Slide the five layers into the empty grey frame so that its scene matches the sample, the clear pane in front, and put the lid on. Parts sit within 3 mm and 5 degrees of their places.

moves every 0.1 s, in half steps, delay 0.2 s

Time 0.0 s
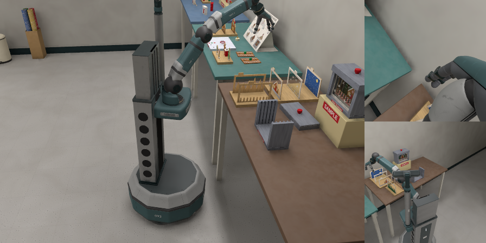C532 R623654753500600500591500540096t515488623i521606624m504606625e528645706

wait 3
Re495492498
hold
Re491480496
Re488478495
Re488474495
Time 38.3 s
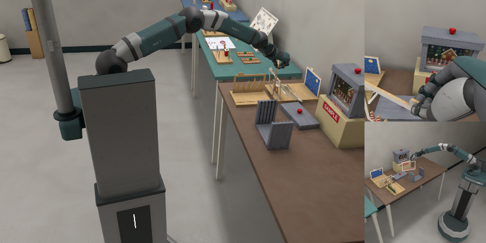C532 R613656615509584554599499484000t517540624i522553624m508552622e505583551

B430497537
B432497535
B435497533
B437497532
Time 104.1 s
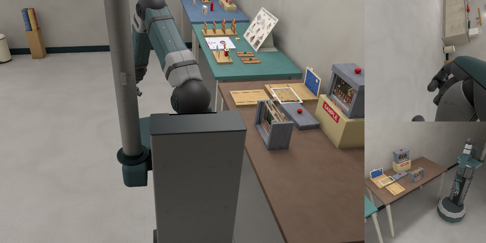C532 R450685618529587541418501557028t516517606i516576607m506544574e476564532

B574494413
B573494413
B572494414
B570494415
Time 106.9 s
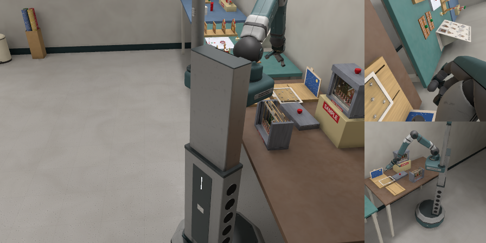C532 R642685692550587503494500600028t516517606i516576607m506544574e596564619

R500516500 B500500500
R500534500
R498566502500500500500
R497590506
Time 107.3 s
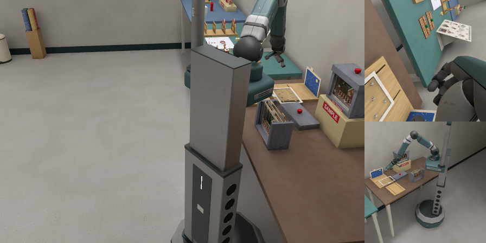C532 R642688692550587503494501600028t516517606i516576607m506544574e597567620

R495610506
R496616504
R496616502
R498608502
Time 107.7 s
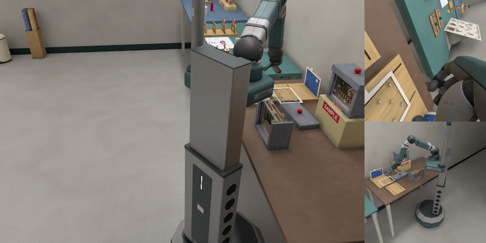C532 R641710693549587503494501600028t516517606i516576607m506544574e601583628

R498590500
R498570500500500500500
R498550500
R498536500
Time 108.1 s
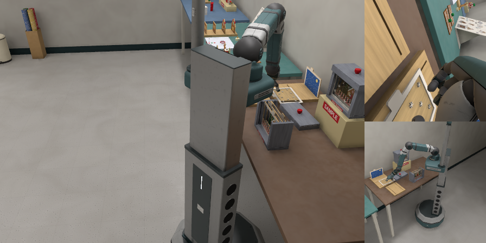C532 R641729693549587503494501600028t516517606i516576607m506544574e603600632

R498526500
R500522500
R500520500
R500516500
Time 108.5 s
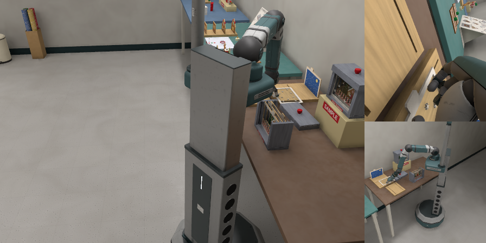C532 R641735693549587503494500600028t516517606i516576607m506544574e604606633

R498514500
R500510500
R500508500
R500510500
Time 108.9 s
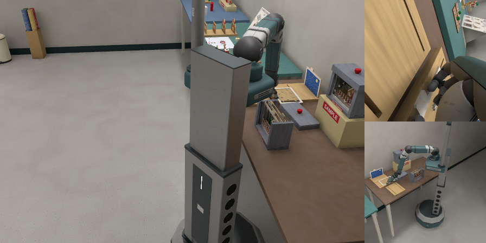C532 R641738693549587503494500600028t516517606i516576607m506544574e604609633

hold
Ri500500501
Rt502500500
hold
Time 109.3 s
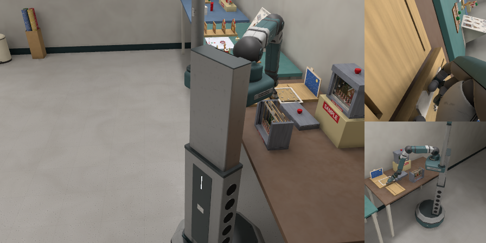C532 R641738693549587503494500600027t515518606i516576607m506544574e604610633

Ri500499501
Rt502504500i500496501
hold
R498510496i500495500
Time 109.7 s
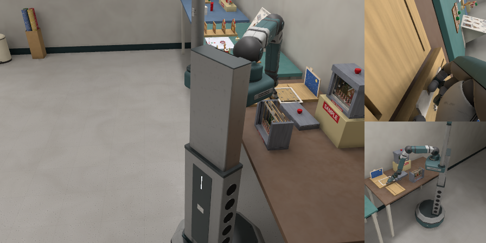C532 R641738693549587503494500600026t515519606i516575607m506544574e604610633

Rt501502500
Ri500496501
Rt500497501i500496501
hold
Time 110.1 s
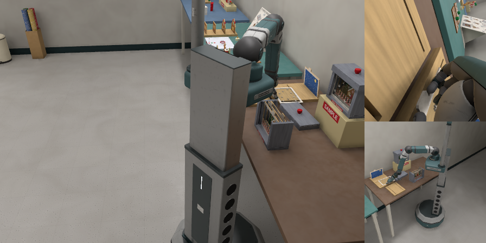C532 R641738693549587504494499600020t517522606i517571607m506544574e604610634

Ri501496501
Ri500496501
Ri500496501
Ri500496501
Ri500496501
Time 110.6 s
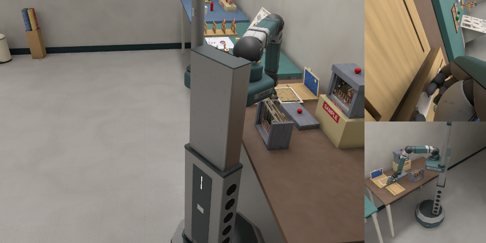C532 R641738693549587504494499600021t516519606i517567607m506544574e604610634

Ri500496501
Rt501501500i500500501
Rt501507498i501495498m500500498
Rt502513497i502490496m500500497
Rt502515496i503487494m500500497
R500510496i503485494m500500497
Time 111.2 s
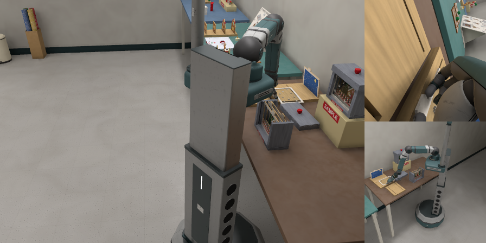C532 R641738693549587503494500600017t516522606i518565607m506544572e604610633

Rt501514495i502484493m500500497
Rm500500497
Rm500500497
hold
Rm500500497
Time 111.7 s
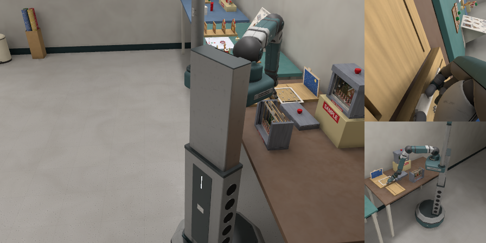C532 R641738693549587503494500600016t516524607i517566608m506544567e604609633

R500510496
R500502496m500500497
R496494496
R486490499500498500500
R478490502502496498500t502511495i503486493m500501499
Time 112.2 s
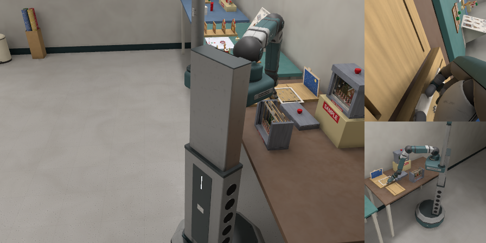C532 R641738693549587503494500600016t516524608i517565608m506544564e604608633

R478498502500496498500t501507496i502490495m500501499
R486506501t500505497i502491496m500501499
Rt500507496i502489495
R498504500500500500500t500509495i502488494
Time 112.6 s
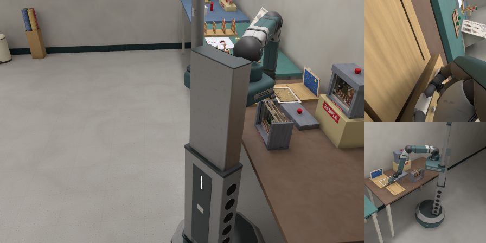C532 R637737693549587504491500600016t517524608i518565609m506545563e602607634

R500500500t500510495i502486493
Rt500512494i503485492
Rt500508497i502490495
Rt500502499i500497499
Rt499498500i499502500
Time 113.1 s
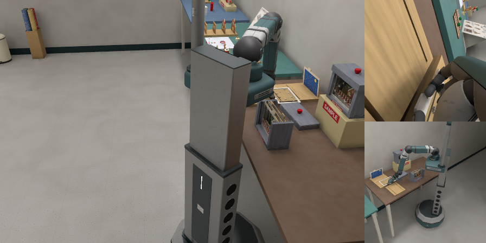C532 R637738693549587504491500600016t518524608i519565609m506545562e602608634

Rt499496500i499504500
Rt499493500i499509500m500500501
Rt499491501i498513501m500499505
Rt499494500i498510500m500498507
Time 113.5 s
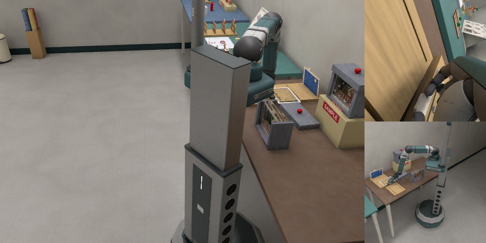C532 R637738693549587504491500600022t517520608i517570609m506545563e602608634

Rm500498508
Rm500500506
Rm500501504
R500496500m500501503
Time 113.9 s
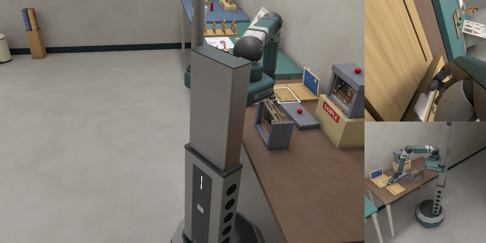C532 R637738693549587504491500600032t516514608i516579609m506543571e602608634

R500482500t500501500
R500462500
R500436500
R500424500
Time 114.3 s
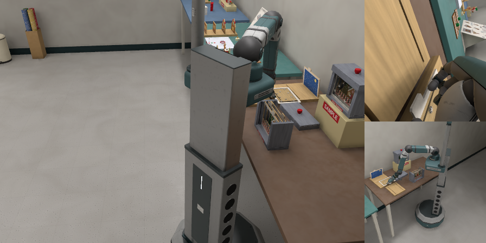C532 R637734693549587504491500600032t516515608i516580609m506544574e602604634

R500434500
R500456498
R502480500
hold
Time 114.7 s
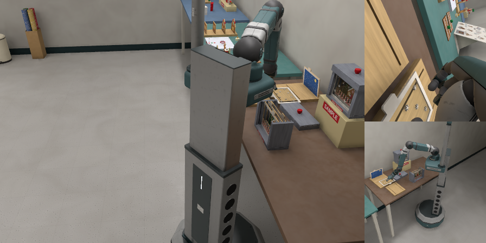C532 R636721693549587505491500600032t516515608i516580609m506544574e600592632

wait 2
Ri500500501
Rt500497505i499504507
Rt502490513i499513514
Rt500481515i500521514
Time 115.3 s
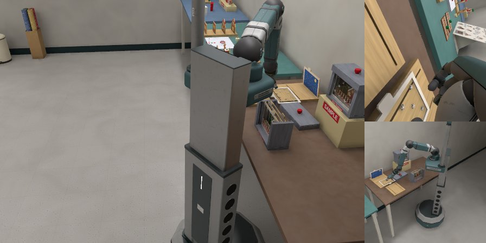C532 R637720693549587504491500600033t516514609i515581611m506544574e600592632

Rt499479510i501519507
Rt499484503
Rt499491499i501503499
hold
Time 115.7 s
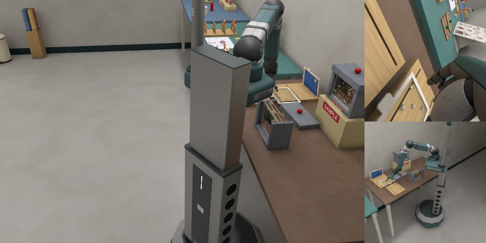C532 R637720693549587504491500600068t516491624i515604624m506544574e600592632

hold
Rt500503501i500497501
Rt500511501i500488500
hold
Rt500513500i500491499
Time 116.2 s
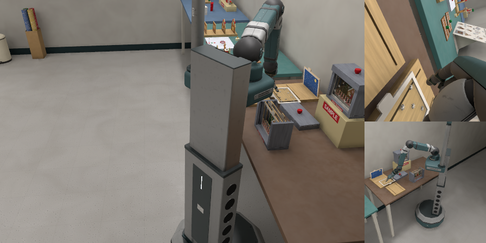C532 R637720693549587504491500600067t515490624i516600626m506544574e600592632

Rt499511500i499490500
Rt499512500i499487500
Rt500513500
Ri500495500
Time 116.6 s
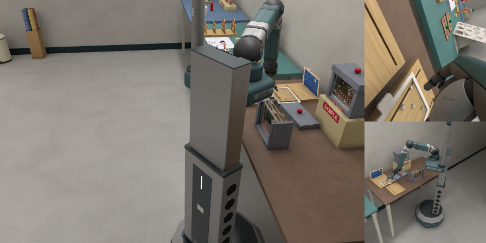C532 R637720693549587504491500600044t515505624i515585626m506544574e600592632

Rt501504500i501495500
Rt500499500i500499500
Rt500503499i501495499
Rt500502500i500502500
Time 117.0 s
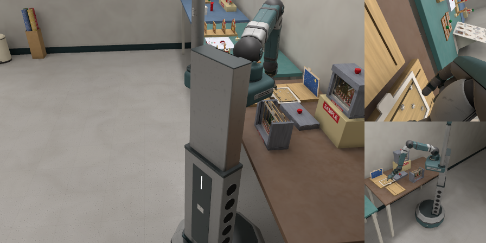C532 R637720693549587504491500600029t515515624i515575625m506544574e600592632

Ri500502500
hold
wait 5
R498506498
R494516497
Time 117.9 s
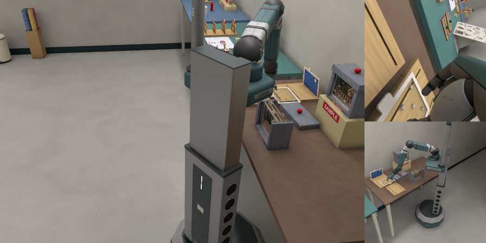C532 R637720693549587504491500600028t515517624i515577625m506544574e600592632

R488532497500498500500
R484542496
R488546495
R494540497
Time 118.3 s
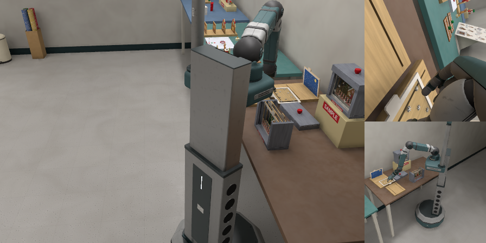C532 R634727692549587505490500599028t515517624i515577625m506544574e600596633

R498532500
R498526500
R500522500
R500518500
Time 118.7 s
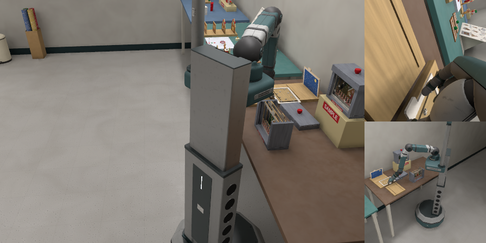C532 R634733692549587505490500599028t515517624i515577625m506544574e600603634

R500512500
hold
hold
hold
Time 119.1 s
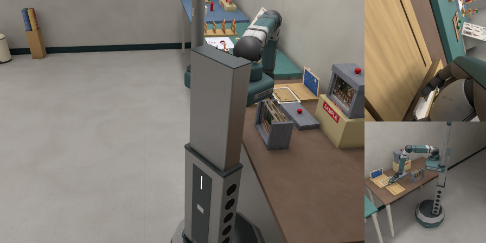C532 R634736692549587505490500599028t515517624i515577625m506544574e601606635

Rt500505500i500495500
hold
Rt500505500
Rt500504500i500496500
Rt500504500i500496500
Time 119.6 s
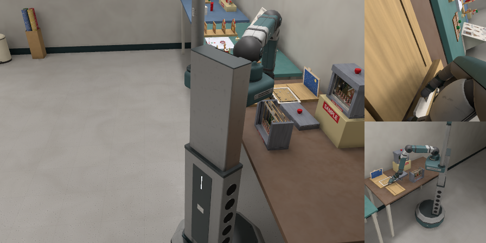C532 R634736692549587505490500599022t516521624i515572625m506544574e601605635

Rt500504500i500496500
Rt500504500i500495500
Rt500501500i500499500
Rt500508498i501493498m500500498
Rt501514496i502487496m500500497
